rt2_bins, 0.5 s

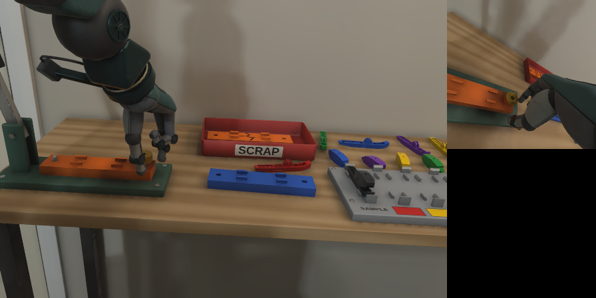R 499 -348 830, 0 0 -100, 77 -64 0, 20, tips 16 22 125, 15 71 125, 6 43 74. Camera -21 -330 1080, 89 -22 -40, -22 -97 5

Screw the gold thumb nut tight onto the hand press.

0 141 141 129 115 138 158 201 128 128 128 128 130 129 128 128 128
